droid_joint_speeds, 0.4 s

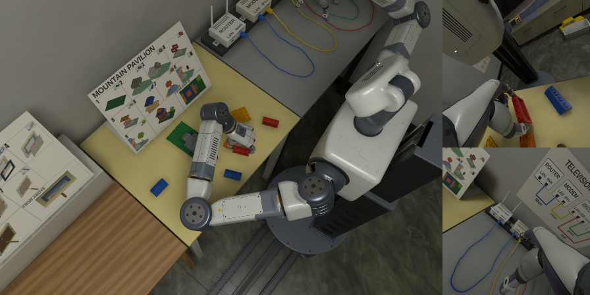R joints -3 82 41 127 85 -94 31, 402 -400 255, 0 0 -100, 100 0 0, 96, tips 15 -12 123, 21 106 124, 4 106 125, -13 107 122, -28 104 102. L joints 69 42 -72 113 115 -100 -87, 355 134 64, 0 0 -100, 95 32 0, 38, tips 15 -10 124, 15 -83 125, 6 -44 65, -10 -41 57, -21 -41 52. Torso joints 557. Base. Camera 148 585 1252, 21 -32 -92, -83 -56 0

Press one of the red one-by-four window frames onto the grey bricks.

[0.00, 0.00, 0.00, 0.00, 0.00, 0.00, 0.00, 0.00, 0.000, 0.000, 0.000, 0.000, 0.000, 0.000, 0.000, 0.000, 0.000, 0.000, 0.000, 0.000, 0.000, 0.000, 0.000, 0.04, 0.40, 0.12, 0.00, 0.04, 0.53, 0.73, 0.76, 0.000, 0.000, 0.000, 0.000, 0.000, 0.000, 0.000, -0.003, -0.004, -0.002, -0.002, -0.001, 0.000, 0.000, 0.000, -0.002, 0.000, 0.000, 0.000]
